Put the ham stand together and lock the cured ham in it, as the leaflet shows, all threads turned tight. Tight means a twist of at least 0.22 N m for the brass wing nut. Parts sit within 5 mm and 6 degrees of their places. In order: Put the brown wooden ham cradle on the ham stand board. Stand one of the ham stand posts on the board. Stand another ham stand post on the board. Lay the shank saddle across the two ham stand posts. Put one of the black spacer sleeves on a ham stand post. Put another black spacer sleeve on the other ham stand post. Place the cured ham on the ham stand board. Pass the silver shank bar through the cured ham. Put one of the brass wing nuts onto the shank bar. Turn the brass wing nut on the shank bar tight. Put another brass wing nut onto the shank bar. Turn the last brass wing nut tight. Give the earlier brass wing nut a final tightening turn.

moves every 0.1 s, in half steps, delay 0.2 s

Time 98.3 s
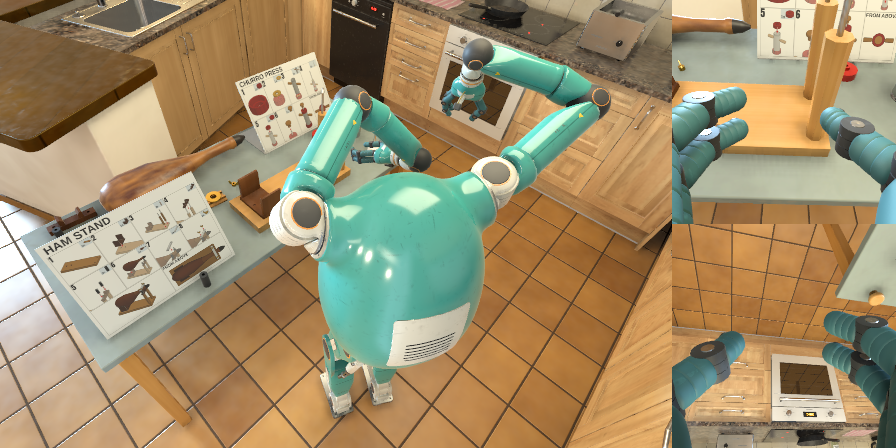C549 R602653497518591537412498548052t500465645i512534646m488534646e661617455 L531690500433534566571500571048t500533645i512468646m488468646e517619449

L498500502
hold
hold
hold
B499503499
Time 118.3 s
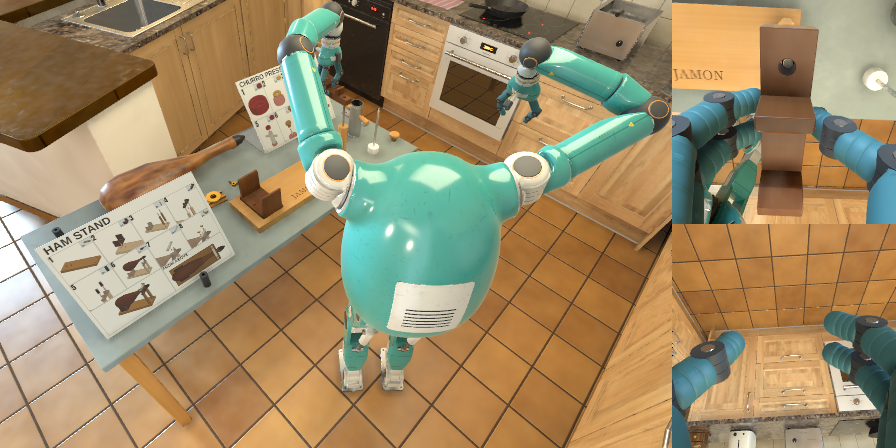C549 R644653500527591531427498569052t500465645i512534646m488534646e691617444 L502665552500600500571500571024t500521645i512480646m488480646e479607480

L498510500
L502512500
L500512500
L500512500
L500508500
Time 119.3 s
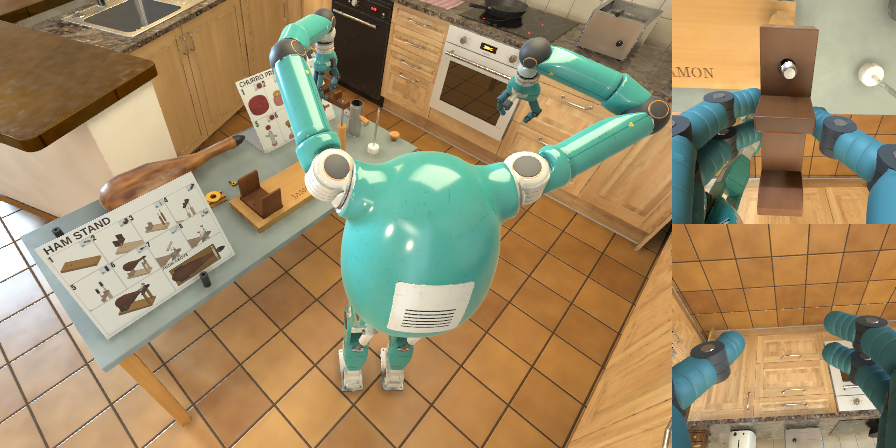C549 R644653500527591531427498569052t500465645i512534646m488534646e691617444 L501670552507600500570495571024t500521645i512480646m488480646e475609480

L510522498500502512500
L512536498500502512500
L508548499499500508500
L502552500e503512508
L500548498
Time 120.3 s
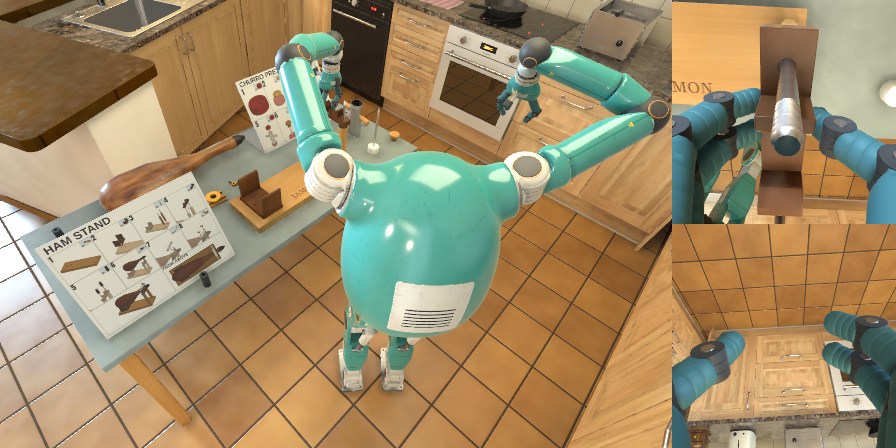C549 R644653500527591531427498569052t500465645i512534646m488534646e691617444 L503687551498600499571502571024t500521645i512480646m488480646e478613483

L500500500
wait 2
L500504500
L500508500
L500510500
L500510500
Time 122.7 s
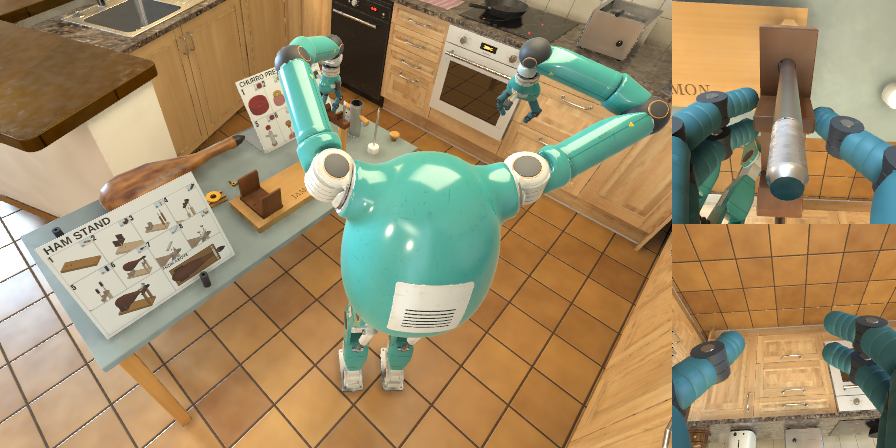C549 R644653500527591531427498569052t500465645i512534646m488534646e691617444 L503689551498600499571502571035t500527645i512474647m488474646e477614484

Li500499500m500499500
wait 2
L500476500t500499500i500501500
L500448500
L500424500
L500414500
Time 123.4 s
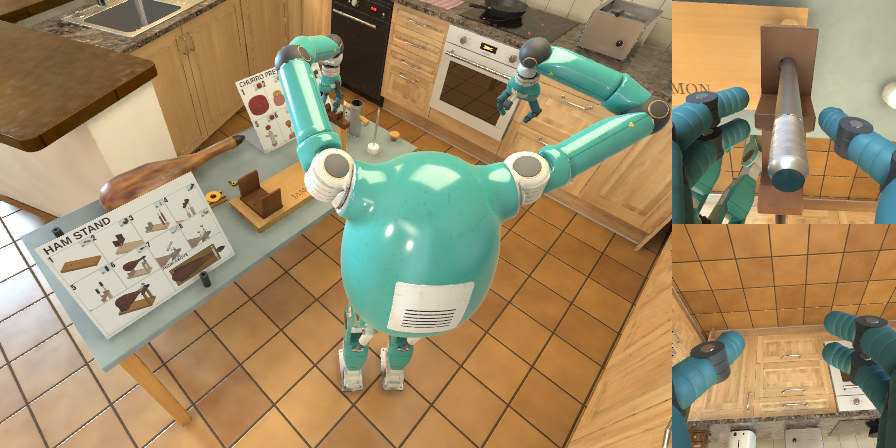C549 R644653500527591531427498569052t500465645i512534646m488534646e691617444 L503685552498600500571502571045t500532645i512470647m488470646e478612483

L502404502
L502408502
L500422500
L500442500
L500468500
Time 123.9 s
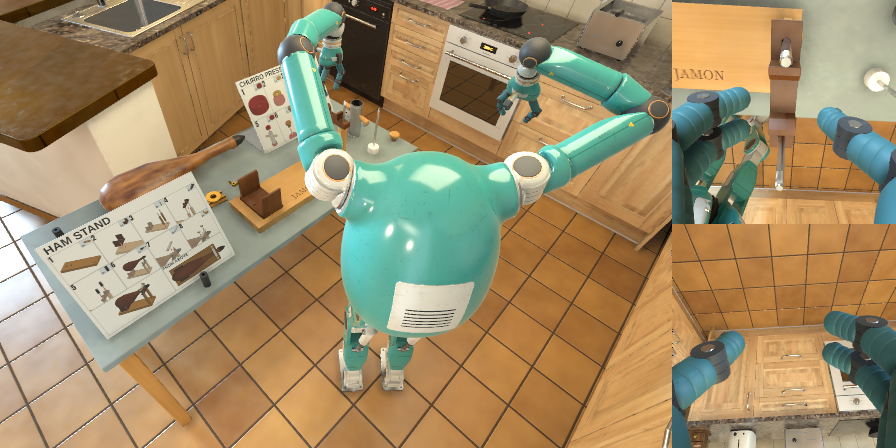C549 R644653500527591531427498569052t500465645i512534646m488534646e691617444 L503661552498600500570502571044t500531645i512470647m488470646e482606480

hold
hold
hold
B501499502
B503498508
B505495518
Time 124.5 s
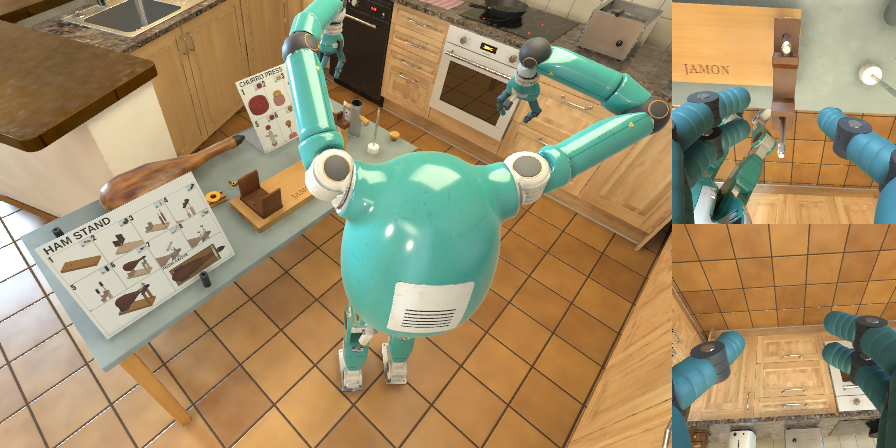C549 R644653500527591531427498569052t500465645i512534646m488534646e691617444 L503655551498600499570502571044t500531645i512470647m488470646e483605480

B508492528
B511490537
B514488545
B517486552
B519484559
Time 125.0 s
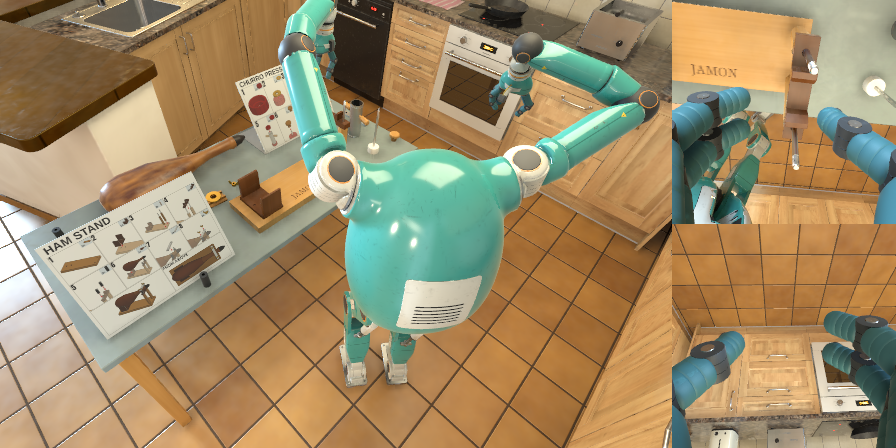C549 R639653510524591534422498563052t500465645i512534646m488534646e691617458 L495655550498600499564502576044t500531645i512470647m488470646e480605477

B521483565
B523482571
B524481575
B525480578
B525480579
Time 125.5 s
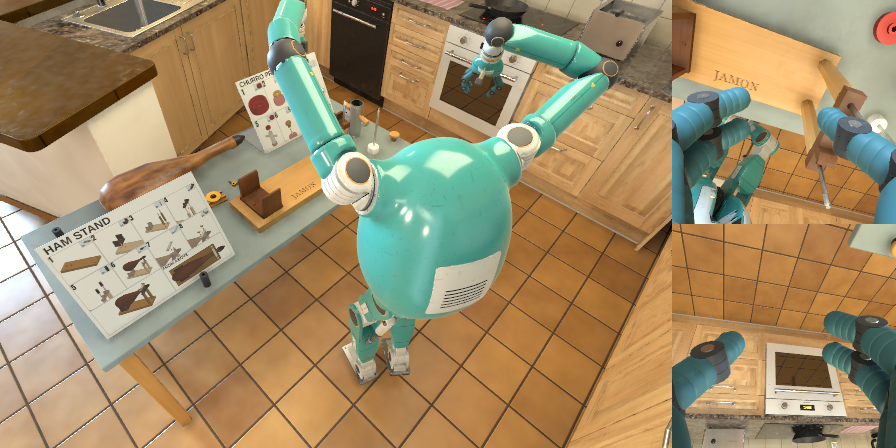C549 R622653537516591538410498543052t500465645i512534646m488534646e683617498 L472655542498600499545502589044t500531645i512470647m488470646e474605468

B526479580
B525480579
L498500500 B525480578
B524481575
B523482571
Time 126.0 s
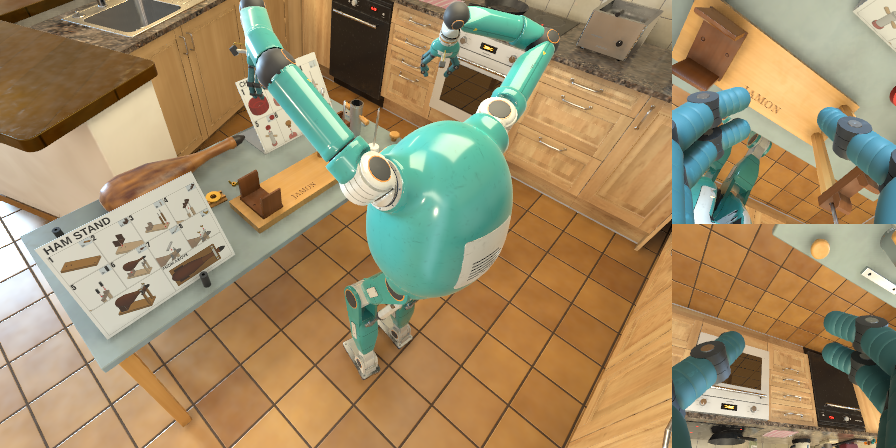C549 R587653566503591541401498511052t500465645i512534646m488534646e654617554 L443655522498600498513502599044t500531645i512470647m488470646e470605451

B521483567
B519484561
B517485555
B514487547
B512490539
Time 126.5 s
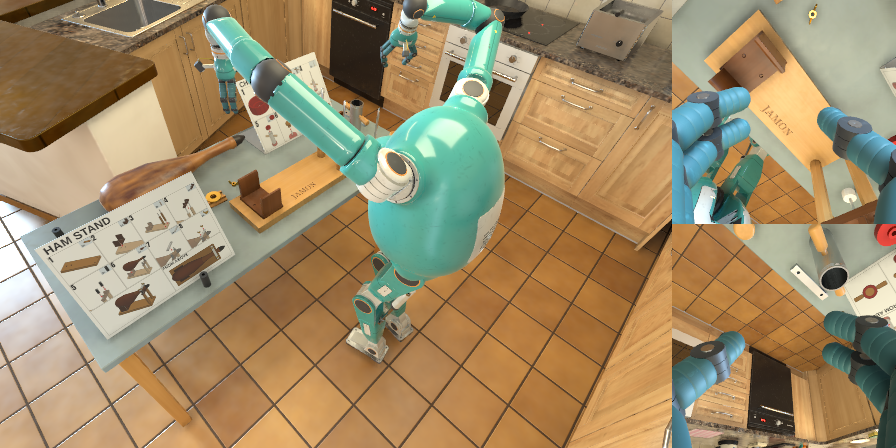C549 R556653579493591541401498487052t500465645i512534646m488534646e629617579 L427655502499600498489502599044t500531645i512470647m488470646e470605441

B510492530
B506494521
B503497511
hold
hold
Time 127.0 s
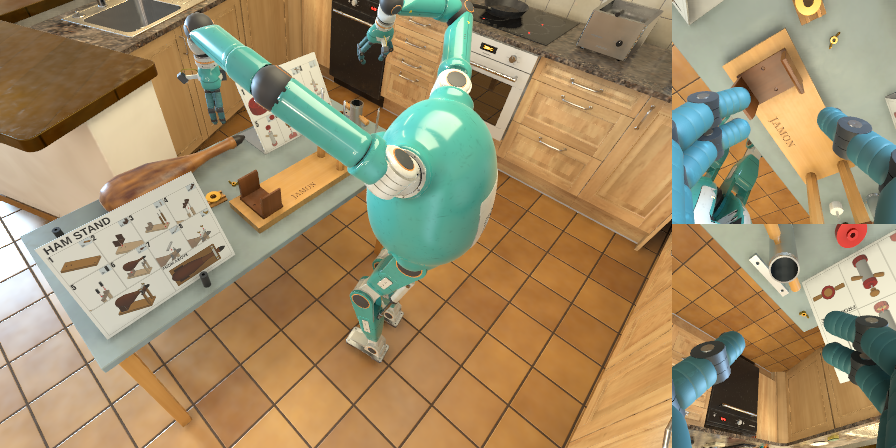C549 R538653583488591539404498474052t500465645i512534646m488534646e610617594 L420655489499600498476502597044t500531645i512470647m488470646e471605435

hold
hold
hold
hold
hold
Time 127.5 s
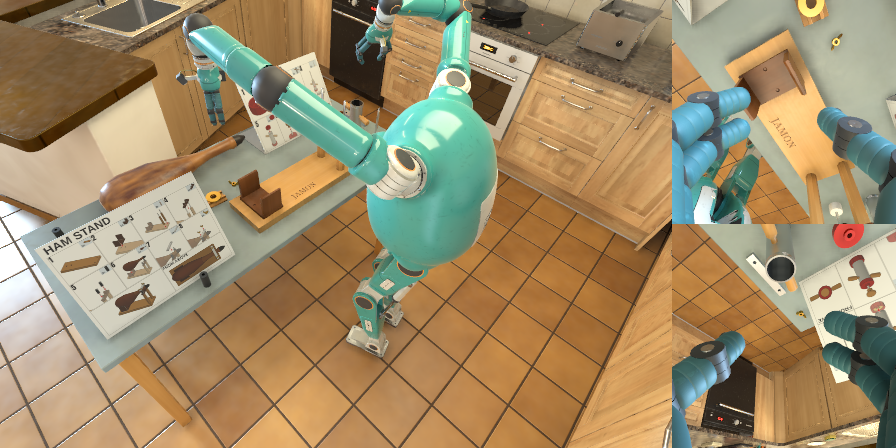C549 R538653583487591539404498473052t500465645i512534646m488534646e610617594 L421655488499600498476502597044t500531645i512470647m488470646e471605435

L515516481500504500500
L534536460500508500500
L550550442500512500500
L558558432502516500500
L557564426502516498500
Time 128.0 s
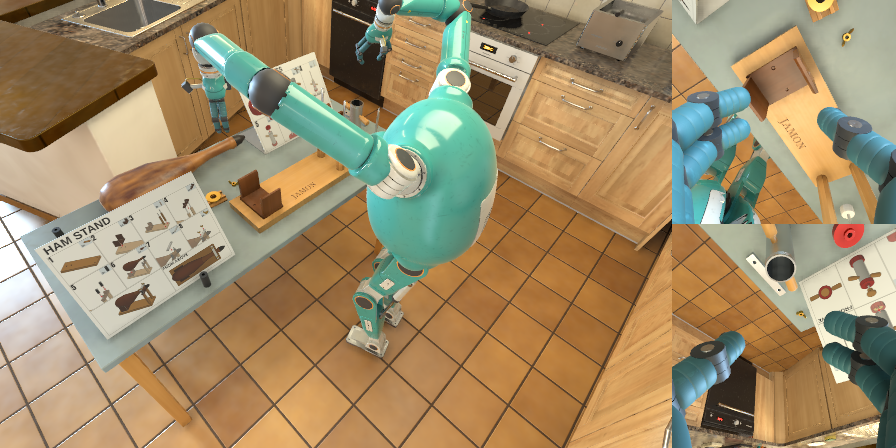C549 R538653583487591539404498473052t500465645i512534646m488534646e610617594 L427662481499600497481502598044t500531645i512470647m488470646e471602421

L555568423502516498500e508502408
L542570420500518498500
L531572414500520498500
L514574411502520498500
L500576409502520498500
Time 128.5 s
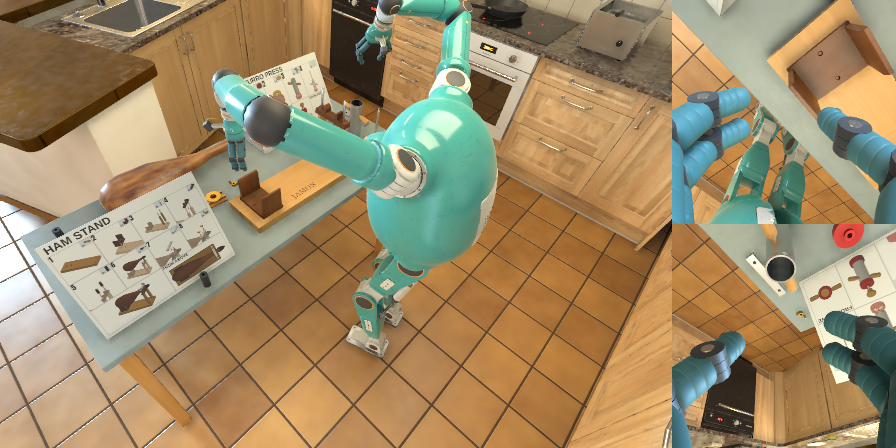C549 R538653583487591539404498473052t500465645i512534646m488534646e610617594 L439679462499600498496502600044t500531645i512470647m488470646e473602400

L486574411500518500500e503552431
L474570413500518500500e505552439
L460568415500518500500e507540452
L448564417500516500500e505536465
L441562420500514500500e497540478
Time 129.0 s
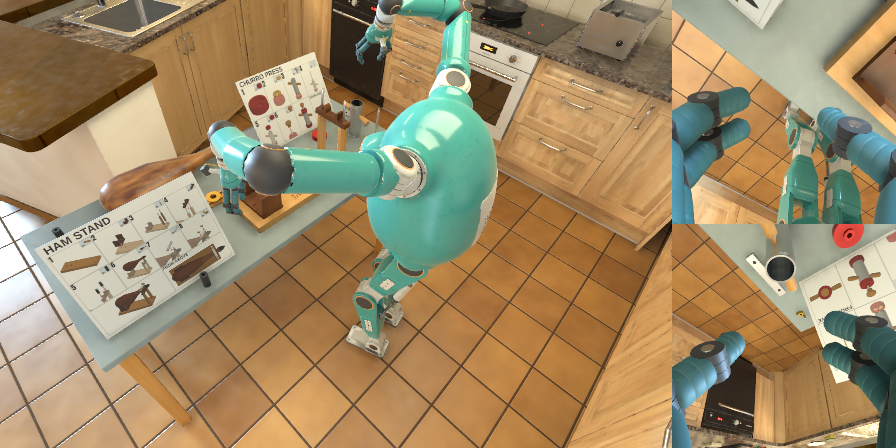C549 R538653583487591539404498473052t500465645i512534646m488534646e610617594 L436699438500600500514500599044t500531645i512470647m488470646e475614380

L433558421500514500500
L429554424502514502500
L430556426500514502500
L438546439500512502500
L452536453500510500500
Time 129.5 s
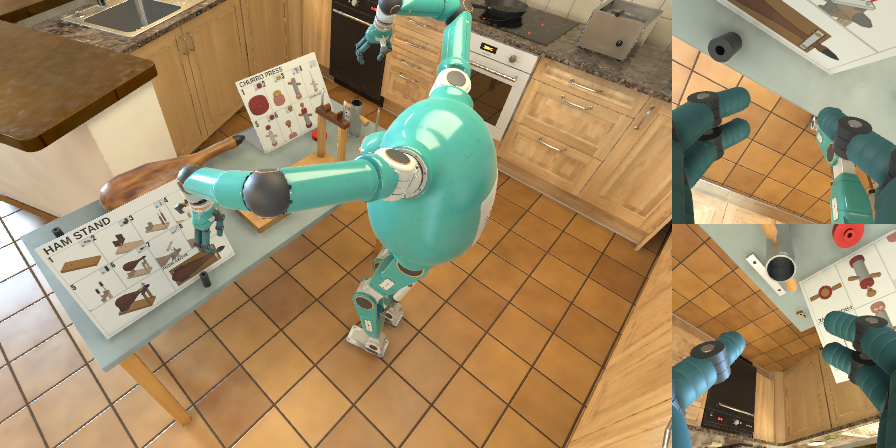C549 R538653583487591539404498473052t500465645i512534646m488534646e610617594 L419716416500600500528500596044t500531645i512470647m488470646e474624375

L474520474
hold
L500498500
L500500500
L500502498
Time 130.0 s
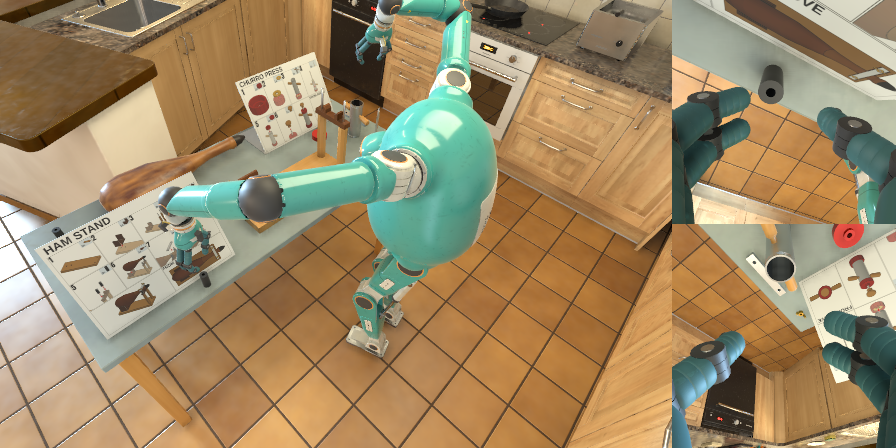C549 R538653583487591539404498473052t500465645i512534646m488534646e610617594 L411722407501600500533500594044t500531645i512470647m488470646e471630377

L499514494
L500528490500500502500
L502542488
L502550488
L501546492e490516512
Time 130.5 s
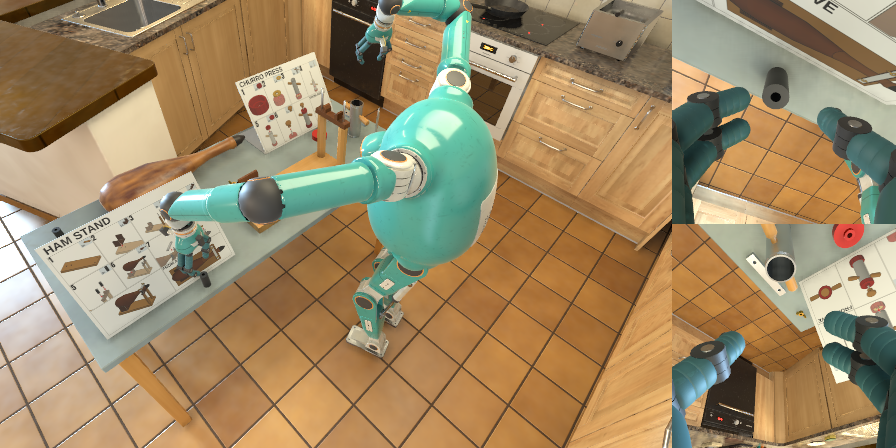C549 R538653583487591539404498473052t500465645i512534646m488534646e610617594 L411728405500600500533500594044t500531645i512470647m488470646e470633377

L500536498
L498524500
L500518498
L500510498
hold
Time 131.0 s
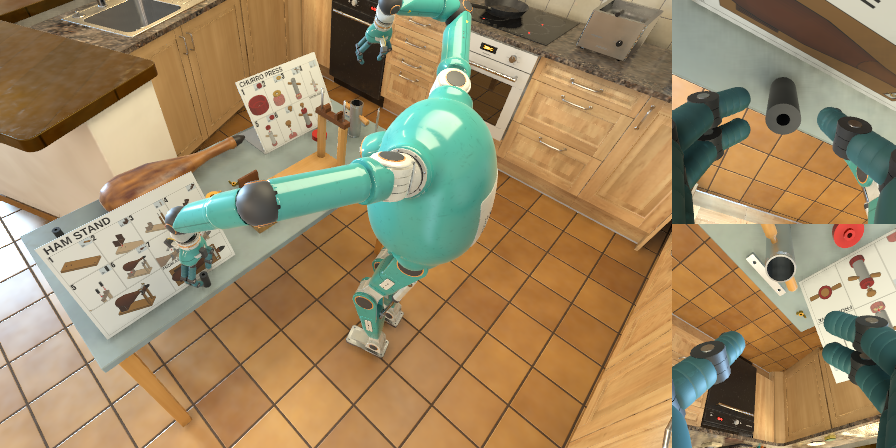C549 R538653583487591539404498473052t500465645i512534646m488534646e610617594 L411737404500600500534500594044t500531645i512470647m488470646e468636379

L500500502
hold
Lt500497500i500503500m500503500
L500504500t500496500i500505500m500505500
L502506502t500496500i500505500
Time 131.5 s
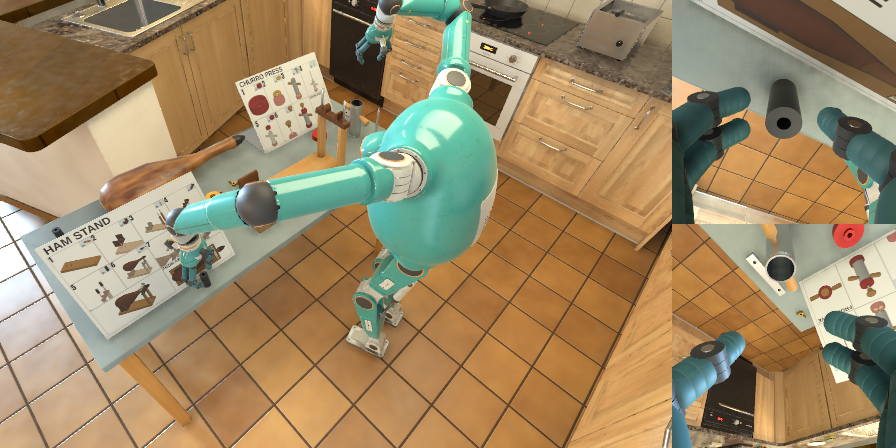C549 R538653583487591539404498473052t500465645i512534646m488534646e610617594 L411737404500600500533500594044t500531645i512470647m488470646e468637379

Lt500496500i500505500m500505500
Lt500496500i500505500m500505500
L500502500t500496500i500505500m500505500
Lt500496500i500505500m500505500
Lt500496500i500505500m500505500
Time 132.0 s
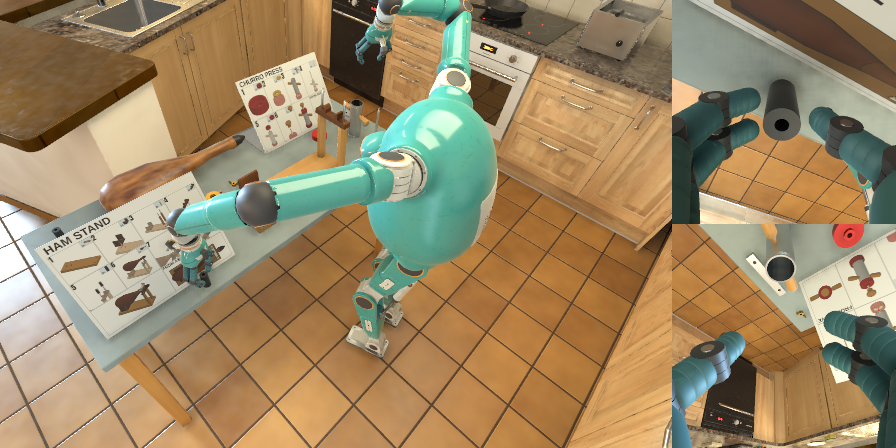C549 R538653583487591539404498473052t500465645i512534646m488534646e610617594 L411738405500600500533500594029t500524645i512478647m488477646e468637379

Lt500496500i500505500m500505500
Lt500496500i500505500m500505500
Lt500496500i500505500m500505500
Lt500496500i500505500m500505500
Lt500501500i500505500m500501500
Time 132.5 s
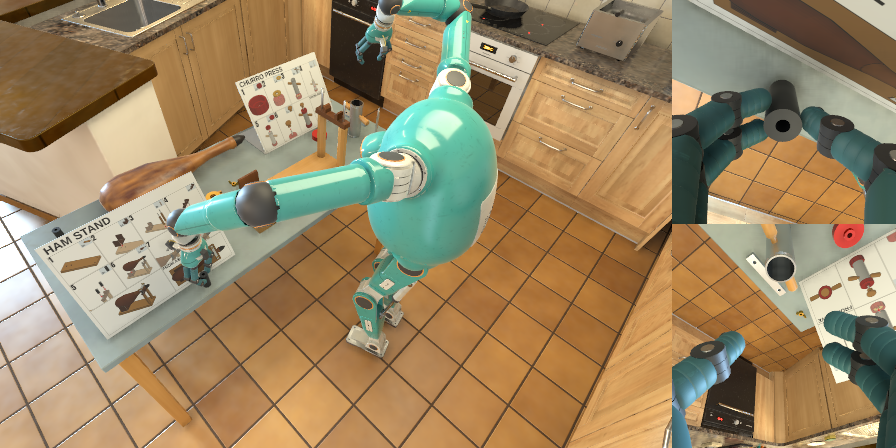C549 R538653583487591539404498473052t500465645i512534646m488534646e610617594 L411738405500600500533500594017t500519645i512485647m488484647e468637379

Lt500497499i500503499m500503499
Lt500491497i500506497m500507497
Lt500485494i500509496m500510496
Lt500489496i500507497m500507497
Lt500489496i500508497m500508497
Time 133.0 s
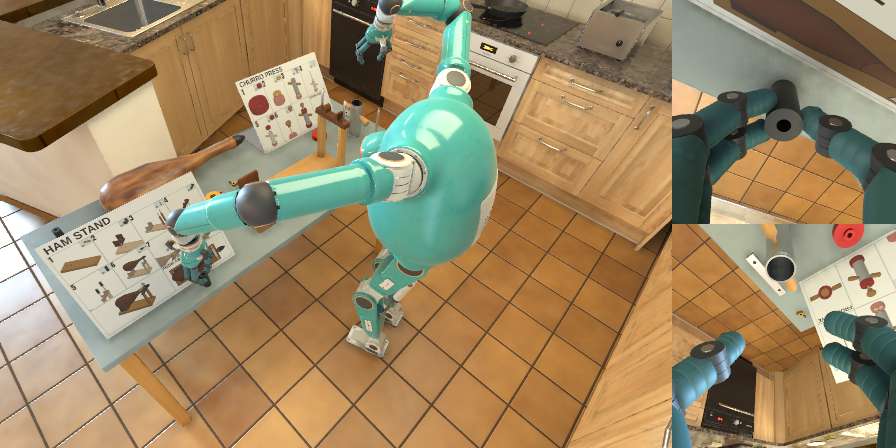C549 R538653583487591539404498473052t500465645i512534646m488534646e610617594 L411738405500600500533500594013t500517645i512487646m488486646e468637379

Li500509497m500509497
Lt500489496
L500498500t500488496
L500492500i500510496
L500480500t500488495m500510496
L503462504
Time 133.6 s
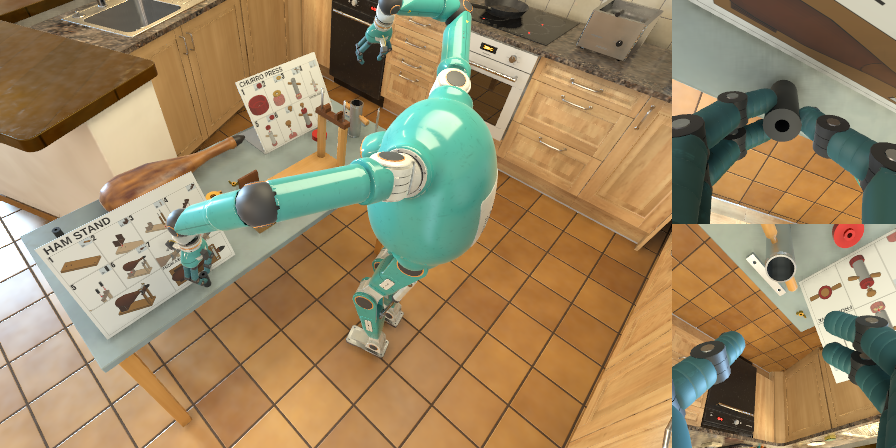C549 R538653583487591539404498473052t500465645i512534646m488534646e610617594 L411738405500600500533500594013t500516645i512487647m488486646e468637379

L507446509500502500500t500487495m500511496
L528438534500510500500i500511496
L548434561500520500500
L561438578500526500500
L568444583500528498500t500486494i500512495m500512496e510462502
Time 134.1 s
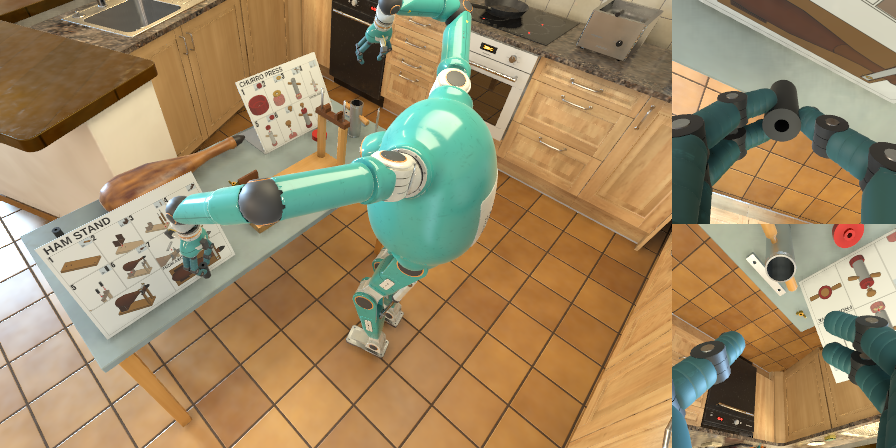C549 R538653583487591539404498473052t500465645i512534646m488534646e610617594 L414727408499600500537500593012t500516645i512487647m488486646e471631376

L570448586500528498500
L568448586500528498500
L568448586500530500500m500512495
L570448586500530500500
L570448586500528498500
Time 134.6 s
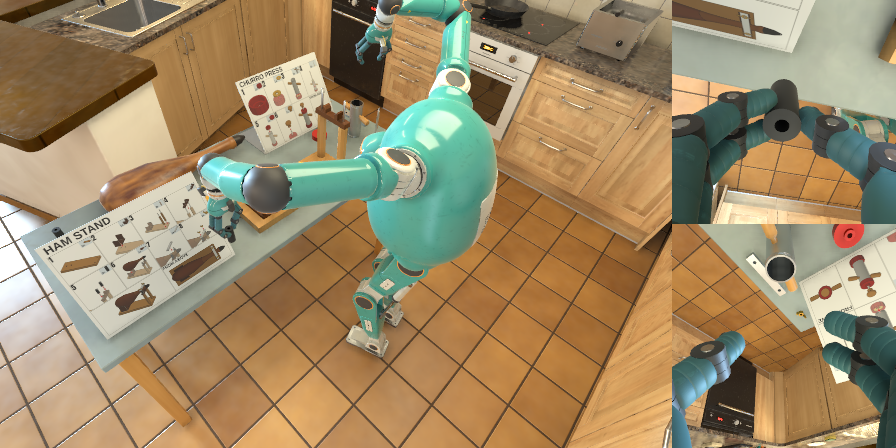C549 R538653583487591539404498473052t500465645i512534646m488534646e610617594 L431711431499600500559501581012t500516645i512488647m488486647e474622376

L568448586500528498500e489468548
L568448586500530498500e490464554
L568448586500530500500e491466558
L568448584502528500500e494468562
L568448584502528498500e496468565
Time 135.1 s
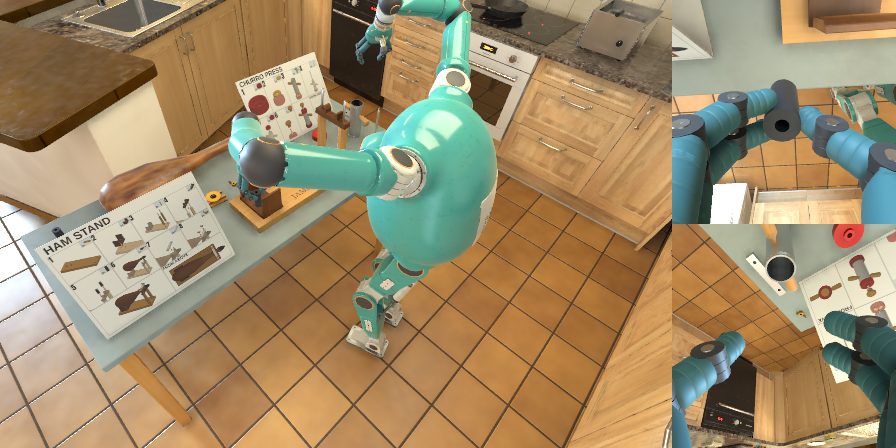C549 R538653583487591539404498473052t500465645i512534646m488534646e610617594 L452695457499600499581502558012t500516645i512488646m488486646e471612390

L570448586500530498500e500464575
L568448586500530500500
L568448586500528500500
L568446586502528500500
L568448586502530500500
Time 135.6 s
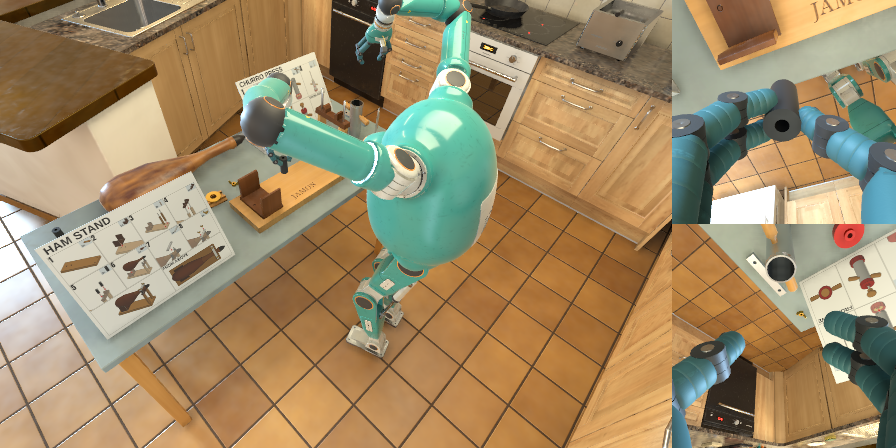C549 R538653583487591539404498473052t500465645i512534646m488534646e610617594 L471681481498600499594502534012t500516645i512488646m488486646e471603411

L568446586500530500500e526470585
L568446586500528500500e532472586
L570446586502528500500e534480586
L568450584500528498500e537484583
L568448586500530500500
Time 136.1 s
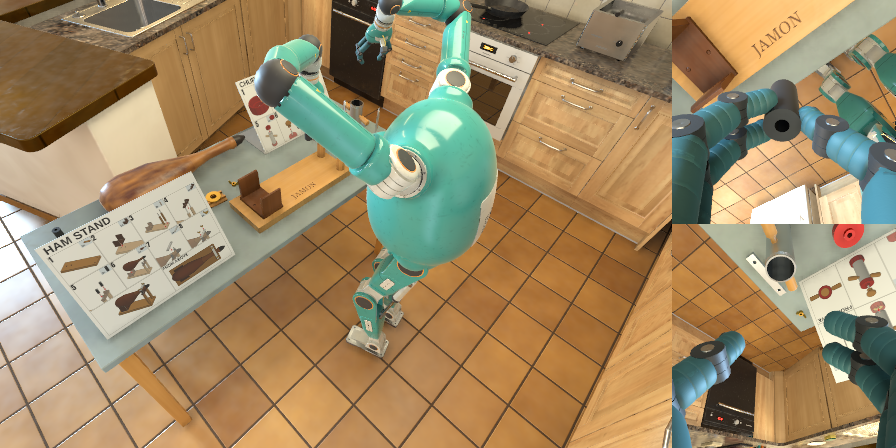C549 R538653583487591540404498473052t500465645i512534646m488534646e610617594 L490666505498600500600502507012t500516645i512488646m488486646e477596434

L568448586502530500500
L568448584502528500500
L558456572502522500500
L545466556502518500500
L525480532500512500500
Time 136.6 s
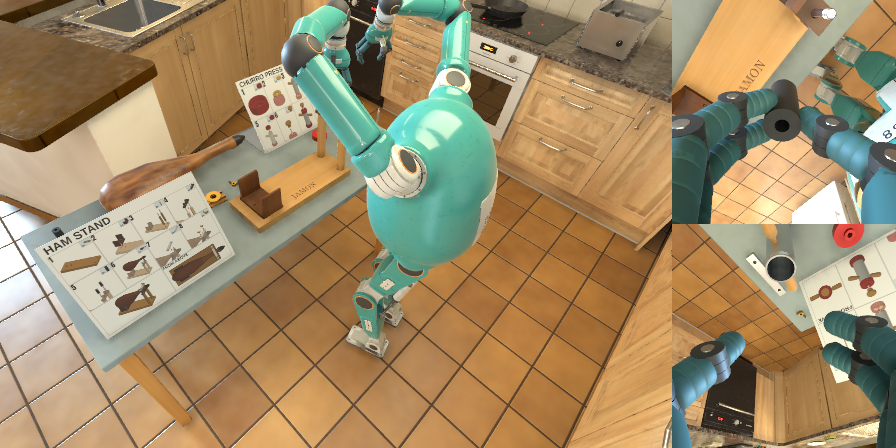C549 R538653583487591539404498473052t500465645i512534646m488534646e610617594 L507653527498600500598502482012t500516645i512488646m488486646e487595454

hold
hold
hold
L508506513502498502500e511498508
L516514524e519500517
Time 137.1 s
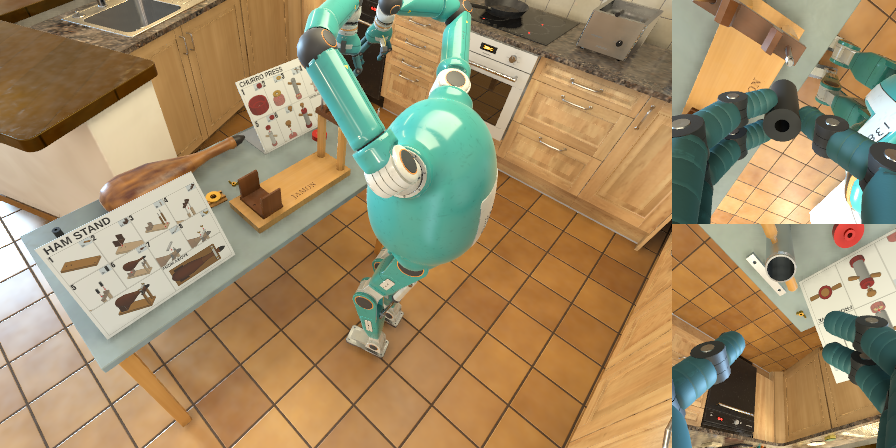C549 R538653583487591539404498473052t500465645i512534646m488534646e610617594 L513649534498600500596502474012t500516645i512488646m488486646e494595462

L513524520
L504532512
L501524504
L500516500
hold
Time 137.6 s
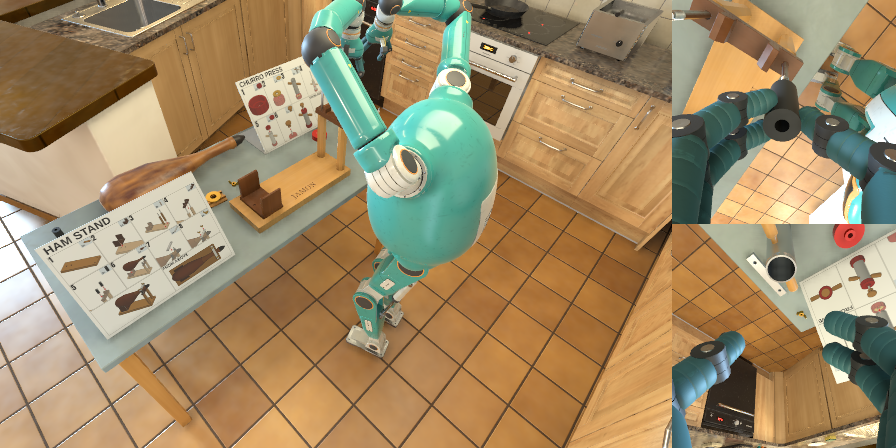C549 R538653583487591539404498473052t500465645i512534646m488534646e610617594 L516654538498600501597503474012t500516645i512488646m488486646e495597465

L500502500500498500500
L500500500
hold
hold
L502500500
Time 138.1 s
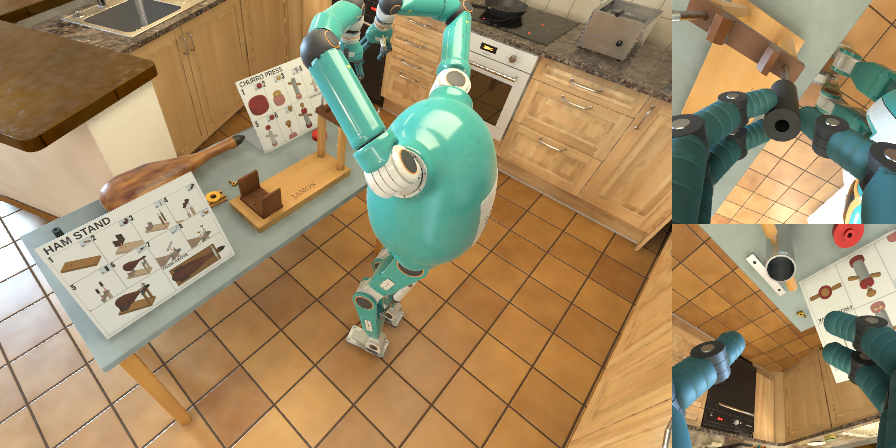C549 R538653583487591539404498473052t500465645i512534646m488534646e610617594 L516656538497600501597503475012t500516645i512488646m488486646e495597465

L502502500500502498500
L502506500
L500510500
L500512500
L500512498
L499508496504500499500
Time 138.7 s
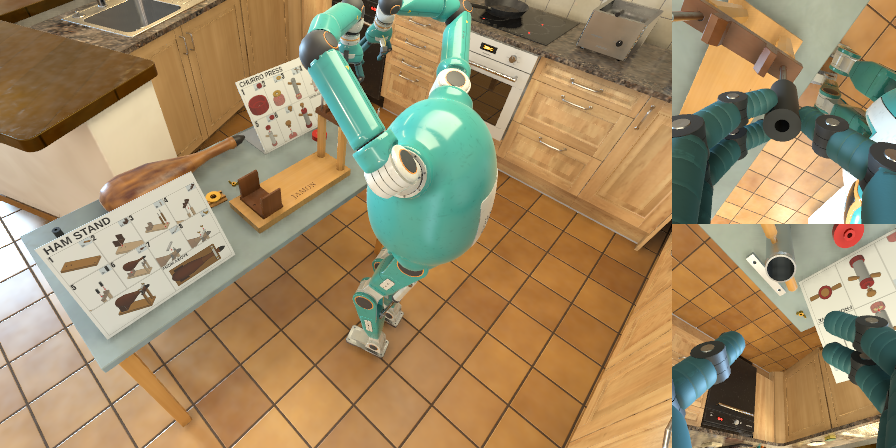C549 R538653583487591539404498473052t500465645i512534646m488534646e610617594 L516658538498600501597502474012t500516645i512488646m488486646e494598466

L497506492508500499500
L496506490510500496500
L496508490508500497500
L499508494
L500510498
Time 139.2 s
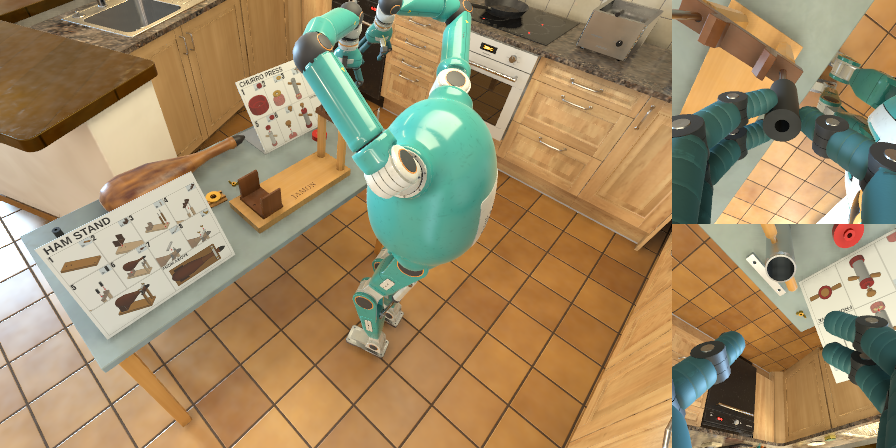C549 R538653583487591539404498473052t500465645i512534646m488534646e610617594 L515660536500600507597502474012t500516645i512488646m488486646e490598461

L500512500
L500512500
L500508500
hold
hold
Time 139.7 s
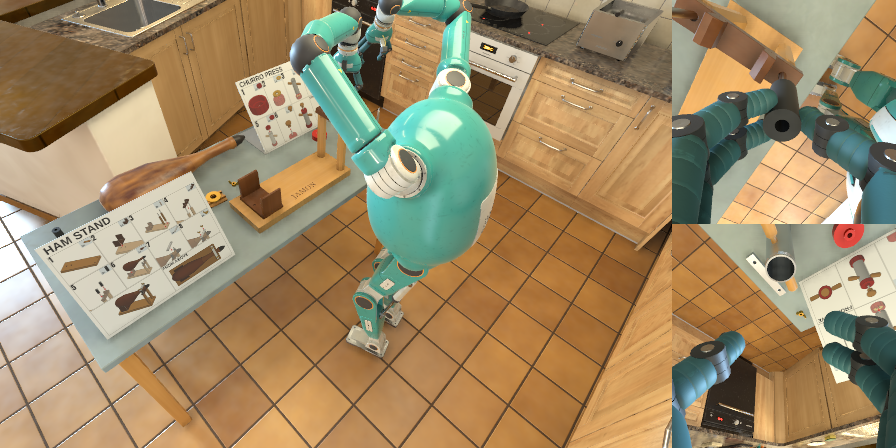C549 R538653583487591539404498473052t500465645i512534646m488534646e610617594 L515662536500600507597502474012t500516645i512488646m488486646e490599461

L502504502498498500500
L503512506494498503500
L504522510492500503500
L504534512490500504500
L501544508
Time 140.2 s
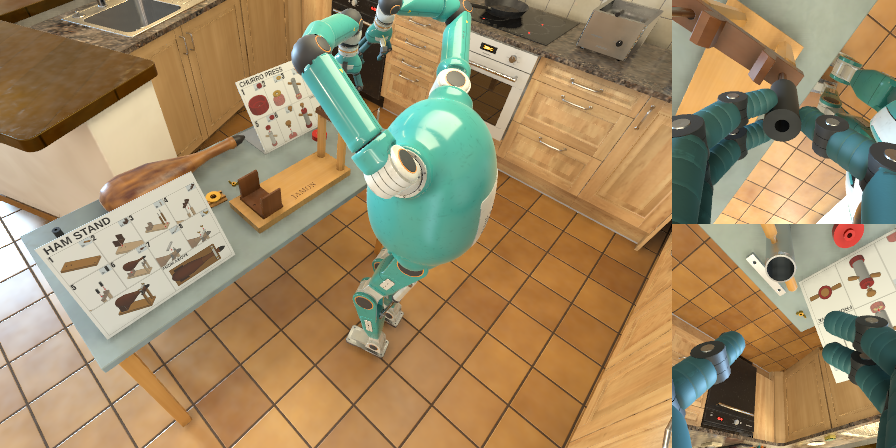C549 R538653583487591539404498473052t500465645i512534646m488534646e610617594 L516665537499600504597502475012t500516645i512488646m488486646e491600464

L501546504e500514512
L500536500
L500522498
hold
hold
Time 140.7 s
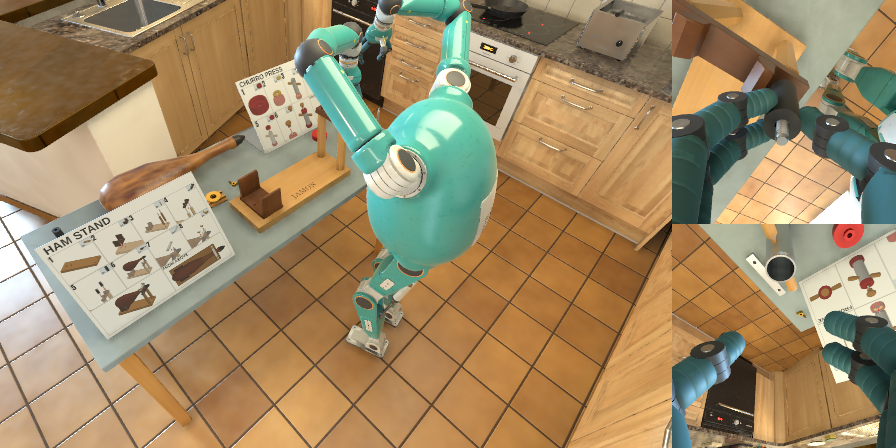C549 R538653583487591539404498473052t500465645i512534646m488534646e610617594 L516675538498600501597502475012t500516645i512488646m488486646e492604468

hold
L500500500
L500506500
L500510500
L500512500
L500510500
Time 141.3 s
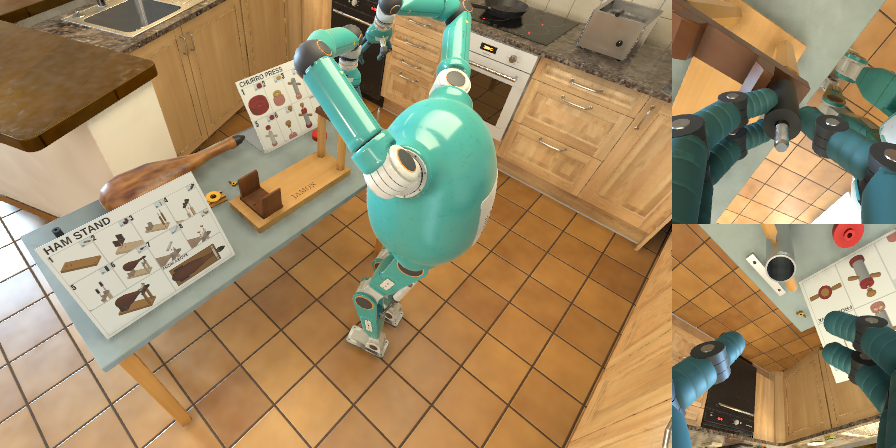C549 R538653583487591539404498473052t500465645i512534646m488534646e610617594 L516677538498600501597502475012t500516645i512488646m488486646e491604468

L500508500
hold
L500500500
hold
hold
hold
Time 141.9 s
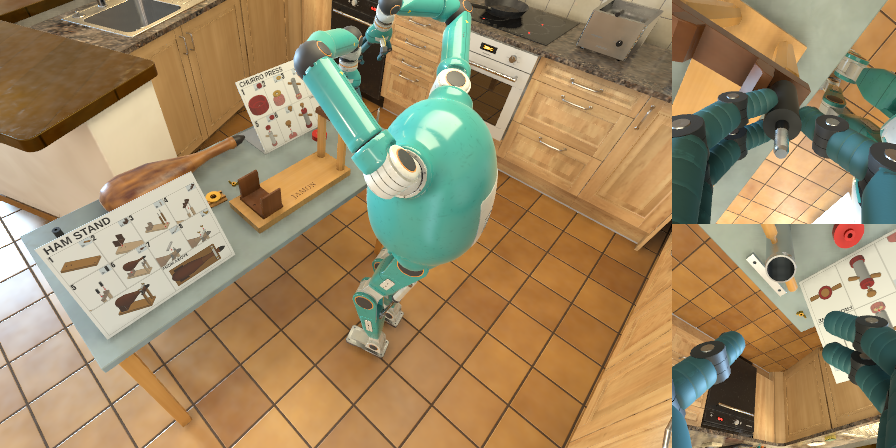C549 R538653583487591539404498473052t500465645i512534646m488534646e610617594 L516677538498600501597502475012t500516645i512488646m488486646e491605468

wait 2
Lt500492497i500506498m500506498
Lt500500501i500501500m500501500
Lt500502500i500499500m500499500
Lt500503500i500497500m500497500
Lt500503499i500496499m500496499
Lt500508500i500489500m500491500
Lt500510500i500486500m500488500
Lt500507500i500489500
Lt500504500m500495500
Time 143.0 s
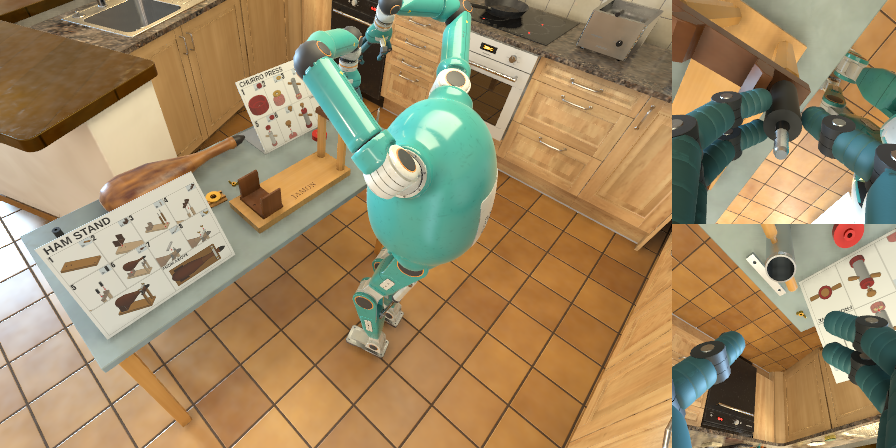C549 R538653583487591539404498473052t500465645i512534646m488534646e610617594 L516677538498600501597502475026t500523645i512480646m488480646e491605468

Li500498500m500498500
hold
hold
L500478500t500502500i500498500m500498500
L500452500
L500430500
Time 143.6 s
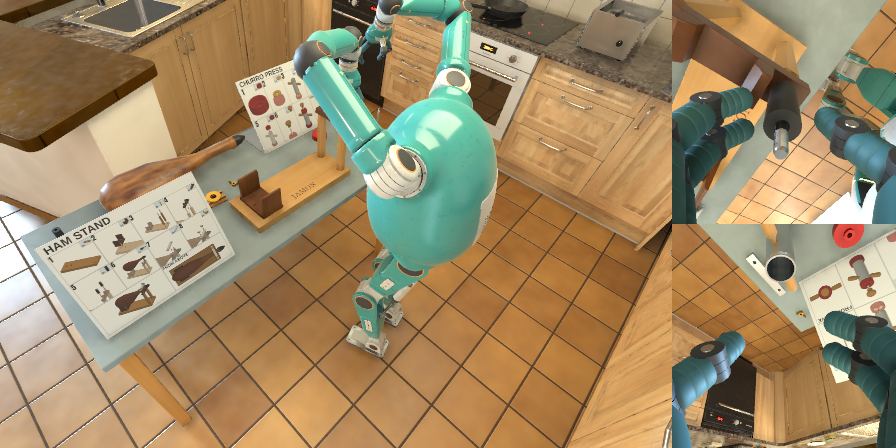C549 R538653583487591539404498473052t500465645i512534646m488534646e610617594 L516677538498600501597502475040t500529645i512472646m488472646e491605468

L500422500
L500430500
L500444502
L500468502
hold
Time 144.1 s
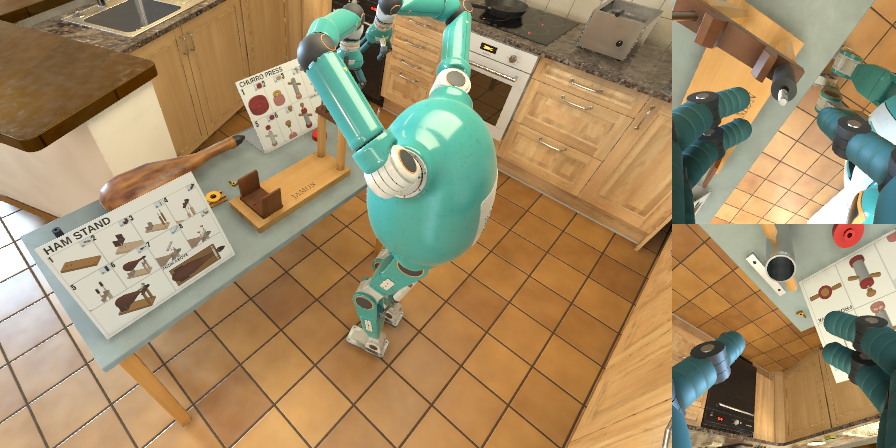C549 R538653583487591539404498473052t500465645i512534646m488534646e610617594 L516660538498600501597502475043t500531645i512470646m488471646e494599466

hold
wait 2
B500501499
B500503497
B500506495
B500508494
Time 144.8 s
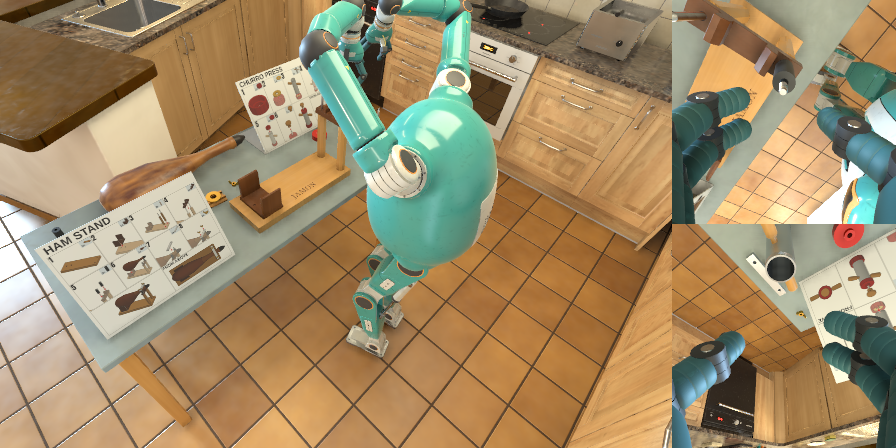C549 R538653583487591539404498473052t500465645i512534646m488534646e610617593 L516656539498600501597502475043t500531645i512470646m488471646e494598466

B499511492
B499513490
L500500498 B500515488
B500517487
B500519485
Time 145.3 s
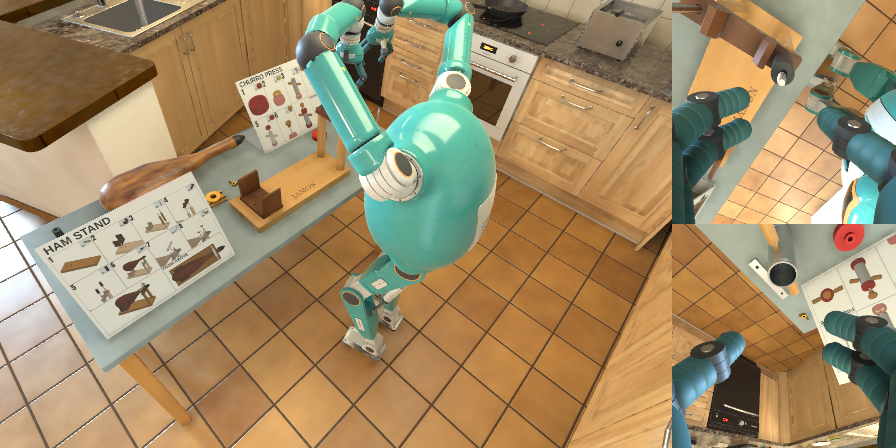C549 R539653580488591540403498476052t500465645i512534646m488534646e611617588 L516656536498600501596502472043t500531645i512470646m488471646e492598464

B499521483
B499523482
B499525480
B500527479
B500529477
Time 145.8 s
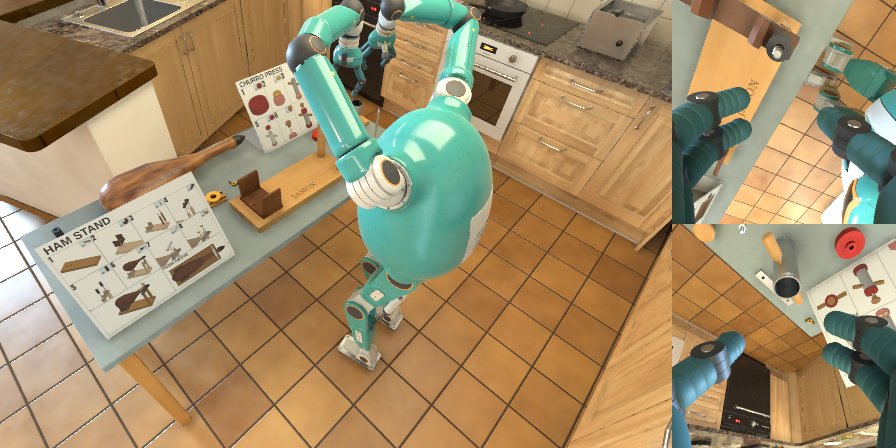C549 R540653572491591540402498482052t500465645i512534646m488534646e613617576 L515656529498600501594502467043t500531645i512470646m488471646e487598459

B500531476
B499532475
B499533474
B500534473
B500536471
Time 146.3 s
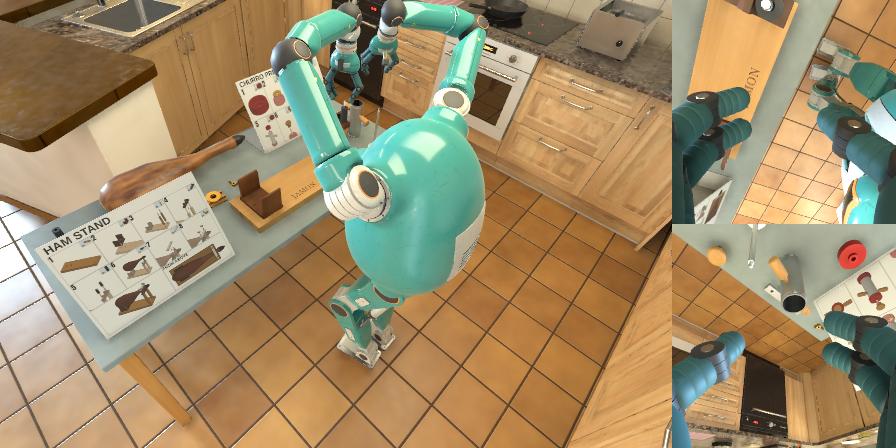C549 R542653560494591541400498491052t500465645i512534646m488534646e615617558 L513656520498600501591502459043t500531645i512470646m488471646e479598452

B500536471
B499537471
B499538470
B500539469
B500540469
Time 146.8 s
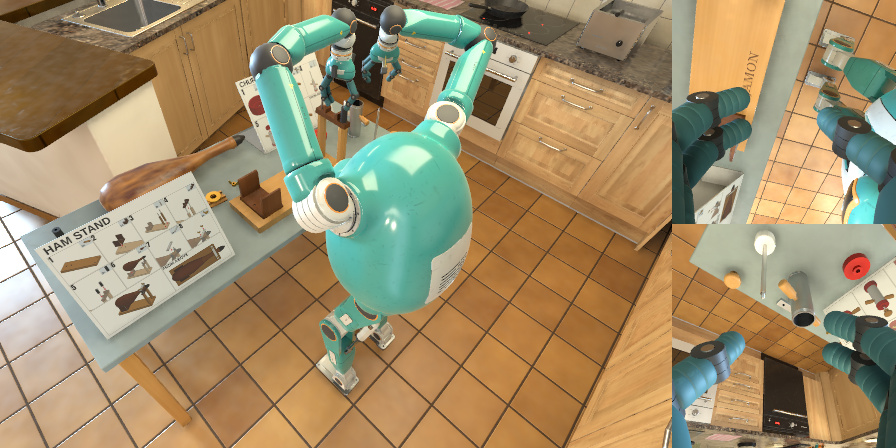C549 R542653545499591541400498503052t500465645i512534646m488534646e615617532 L509656508498600502585502448043t500531645i512470646m488471646e466598444

B500540469
B499540468
B499540468
B500540469
B500539469
